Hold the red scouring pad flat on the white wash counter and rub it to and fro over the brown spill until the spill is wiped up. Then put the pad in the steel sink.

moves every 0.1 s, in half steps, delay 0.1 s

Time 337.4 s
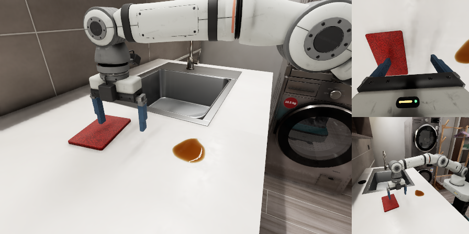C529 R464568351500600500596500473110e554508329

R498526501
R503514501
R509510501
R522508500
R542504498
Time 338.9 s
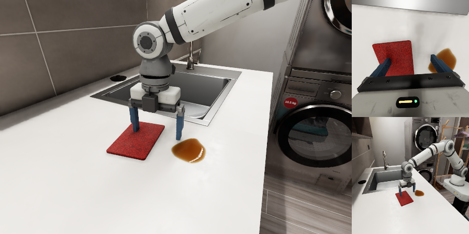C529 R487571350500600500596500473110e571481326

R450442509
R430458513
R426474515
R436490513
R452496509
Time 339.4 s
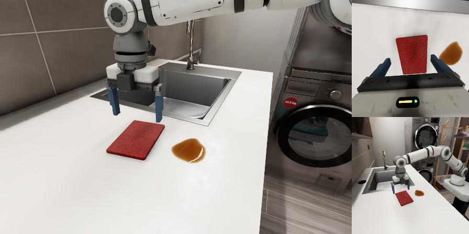C529 R471560354501600500596499472110e561496329

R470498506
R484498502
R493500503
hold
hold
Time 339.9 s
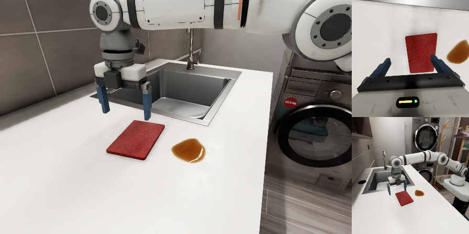C529 R467560355500600500596500473110e556504330

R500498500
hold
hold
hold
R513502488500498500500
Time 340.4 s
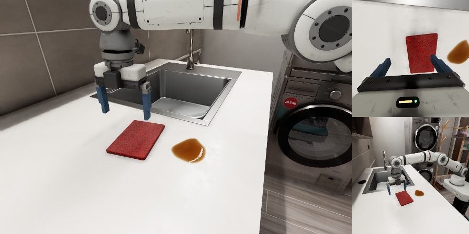C529 R467560355500600500596500473110e556504330

R523504478
R537510468
R540520466
R530536473500498500500
R517546484
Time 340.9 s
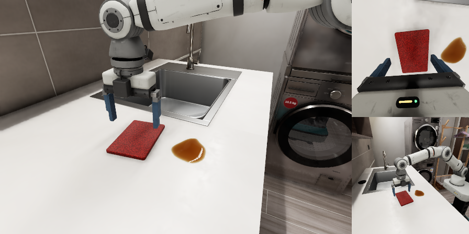C529 R474563348500600500596500473110e562492327

R507546495
R502538499
R500522500
R500512500
R500504500
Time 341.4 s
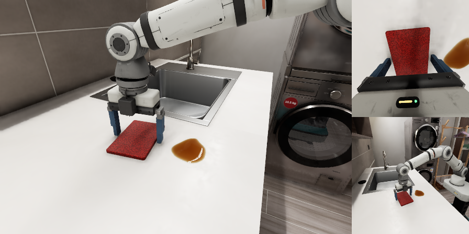C529 R475573347500600500597500474110e563491326

hold
hold
R500500500500500500460
R500500500500500500460
R500500500500500500460
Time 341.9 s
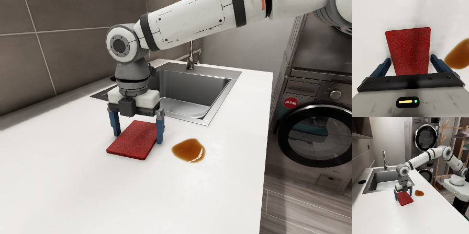C529 R475573347500600500597500474108e563492326

R500500500500500500460
R502500499500500500460
R502500499500500500490
R500500500500500500490
R500498500500500500490
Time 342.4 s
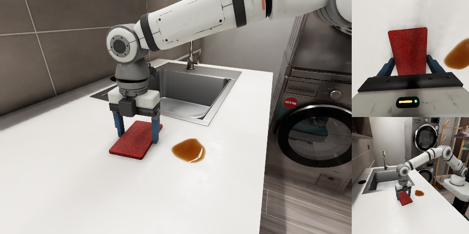C529 R475573347500600500597500474083e563491326

R500494500500498500490
R502486499500492500490
R504476499500480500490
R505470496500468500490
R511464489500462500490
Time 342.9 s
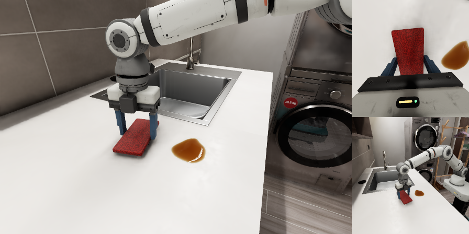C529 R475570347500600500599500483070e563491326

R519464482500460500490
R528466474500460500490
R535474469500460500490
R537482463500460500490
R539488463500460500490
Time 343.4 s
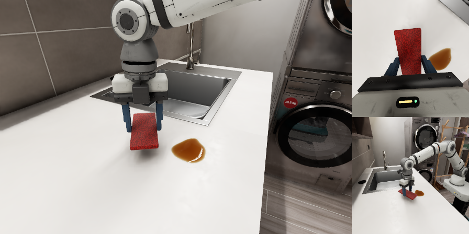C529 R481562341500600500598500518058e569482322

R541494462500460500490
R541496462500460500490
R540500460500460500490
R541504462501460497490
R540510465501460497490
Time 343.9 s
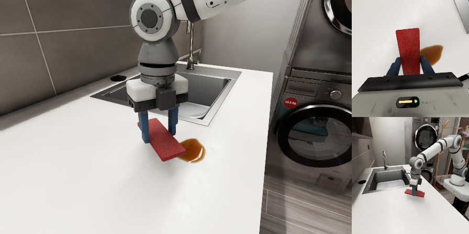C529 R493562330500600500584500555051e579471316

R539514463500460500490
R536522466500460500490
R532530472500460500490
R520536479499460498500
R514536486499460498500
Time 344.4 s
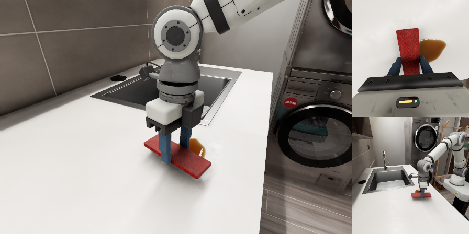C529 R500567323500600500562500578049e583467313

R508532493500466500500
R504524499500476500500
R502514499500486500500
R500508500
hold
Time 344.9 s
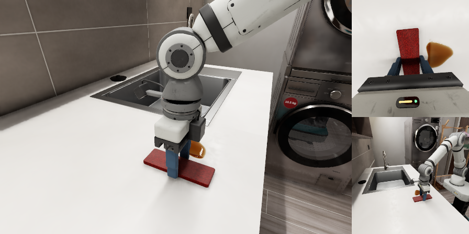C529 R502573322500600500543500590049e582468313

hold
R509504518
R518502540
R534502573
R545502594
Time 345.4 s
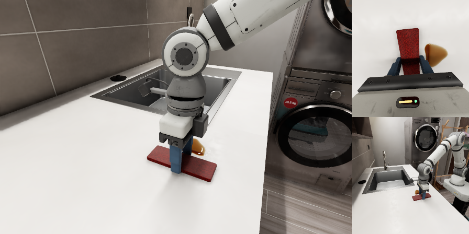C529 R505573329500600500543500591049e584467316

R552502606
R550502607
R538502584
R526502554
R509502516
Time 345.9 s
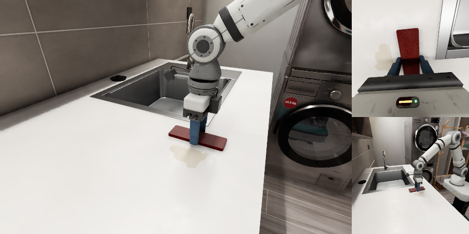C529 R515573350500600500543500590049e590465324

R492502486
R477502453
R467502429
R460502411
R457502403
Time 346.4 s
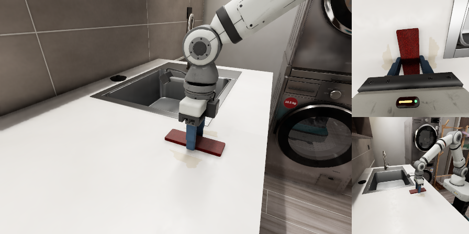C529 R511573341500600500543500590049e588465322

R456502408
R461502419
R471502438
R482502460
R496502491
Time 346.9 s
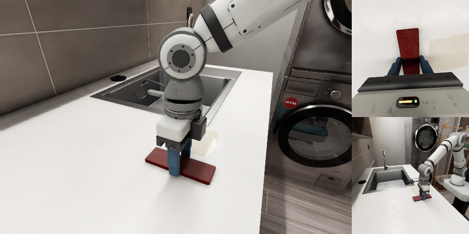C529 R502573322501600501543499590049e582468313

R508502520
R522502549
R533502571
R540502588
R545502594
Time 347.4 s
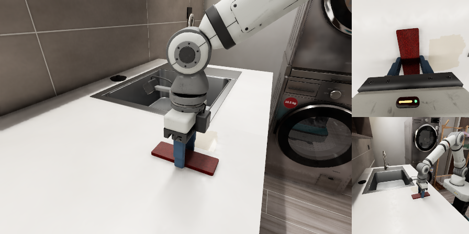C529 R506573331500600500543500590049e584467316

R544502592
R540502583
R530502563
R518502540
R503502507
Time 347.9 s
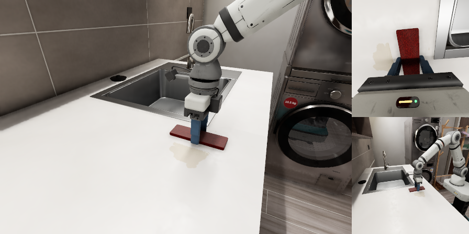C529 R515573351500600500543500590049e590465324

R493502481
R478502451
R465502430
R458502413
R455502406
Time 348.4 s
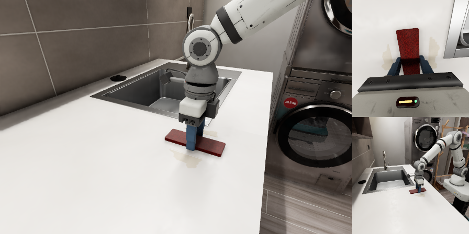C529 R511573341500600500543500590049e588465322

R456502408
R460502417
R471502438
R484502459
R496502491
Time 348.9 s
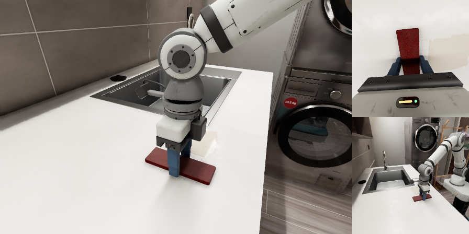C529 R501573321501600501543499590049e582469312

R508502520
R522502549
R534502573
R542502587
R545502594
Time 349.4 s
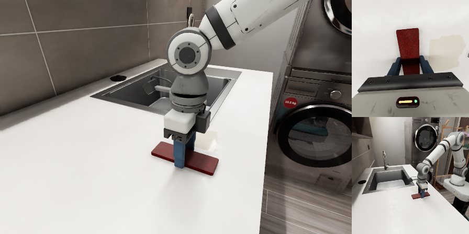C529 R507573333500600500543500590049e585467318

R544502592
R538502584
R529502562
R521500541
R511488522
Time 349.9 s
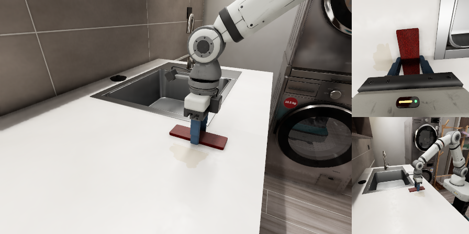C529 R515573350500600500543500590049e589465324

R502474510
R496456510
R494446522
R488446546
R482452568
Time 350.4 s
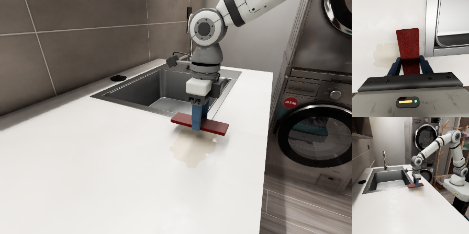C529 R515563357500600500543500590048e593463326

R477464583
R476474585
R479482575
R484486561
R489490543
